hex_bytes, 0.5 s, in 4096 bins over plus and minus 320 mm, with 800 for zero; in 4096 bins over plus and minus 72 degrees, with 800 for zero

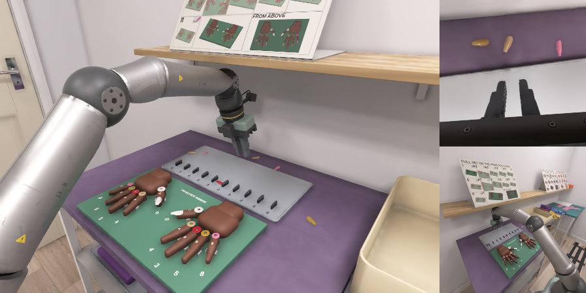R 63 366 746, 24 97 10, 73 -11 -67, 18. Base. Camera 414, -1 42 91, 100 2 0

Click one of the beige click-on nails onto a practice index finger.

9607F08837E4839AC0D66800800800
